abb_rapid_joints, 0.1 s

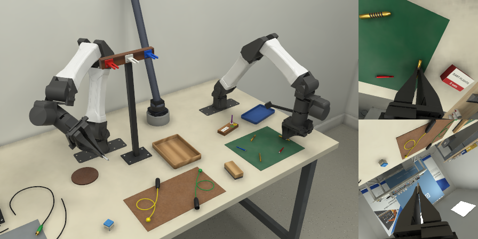R joints -52 -23 130 43 26 -34, 310 -388 169, 84 38 -38, -24 90 37, 4. L joints -6 34 84 63 89 2, 419 337 14, -3 -2 -100, -14 99 -1, 6. Camera 1185 -688 824, -71 48 -51, 56 83 -1
T_ROB_R: MoveAbsJ [-52.0,-22.7,129.7,43.0,25.8,-33.6], vmax, fine, tool0;
T_ROB_R: g_MoveTo 3.8;
T_ROB_L: MoveAbsJ [-6.5,34.5,84.4,63.1,89.1,1.6], vmax, fine, tool0;
T_ROB_L: g_MoveTo 5.8;

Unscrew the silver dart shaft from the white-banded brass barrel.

T_ROB_R: g_MoveTo 0.4;
T_ROB_L: MoveAbsJ [-6.2,34.5,84.4,63.0,88.2,1.7], vmax, fine, tool0;
T_ROB_L: g_MoveTo 17.8;
